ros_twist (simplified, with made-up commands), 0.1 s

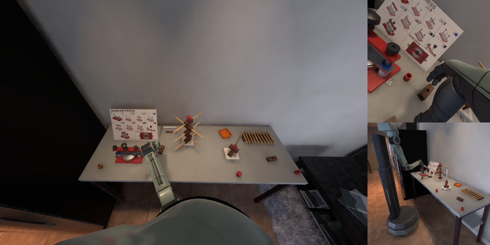R 482 440 120, 3 -2 -100, 88 47 1, 90, tips 20 2 149, 31 110 150, 8 111 150, -14 49 79. Base. Head 23 46. Camera 104 33 968, 64 27 -72, 39 -92 0

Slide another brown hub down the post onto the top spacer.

twist: {linear: {x: 0.163, y: -0.021, z: -0.094}, angular: {x: 0.81, y: 0.30, z: -0.64}}
gripper: {position: 0.090}
thumb: {thumb_x: 0.000, thumb_y: 0.000, thumb_z: 0.000}
index: {index_x: 0.000, index_y: 0.000, index_z: 0.000}
middle: {middle_x: 0.000, middle_y: 0.000, middle_z: 0.000}
ring: {ring_x: 0.000, ring_y: 0.000, ring_z: 0.000}
cmd_vel: {linear: {x: 0.000, y: 0.000}, angular: {z: 0.00}}
head: {pan: 0.00, tilt: 0.00}
